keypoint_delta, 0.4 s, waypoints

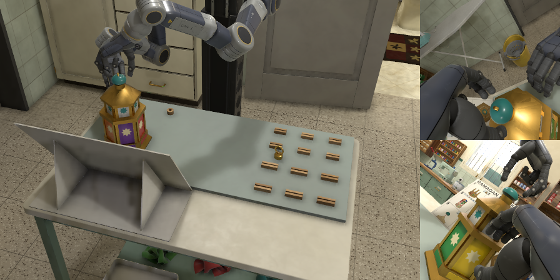R -283 830 1291, 18 72 -67, 19 -69 -69, 50, tips 14 15 124, 21 79 125, 4 79 125, -12 80 122, -27 82 109. L -262 697 1181, 0 100 2, 99 1 -12, 51, tips 15 -14 125, 23 -80 126, 6 -80 125, -10 -41 65, -21 -39 59. Base. Camera 1813, 0 63 78, 100 -1 0

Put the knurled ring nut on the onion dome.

R499500500500503504502497497t500500500i500500500m500500500r500500500 L551476494490500500511500495t500495499i500505500m500505499r500500501l500500501 B500500500
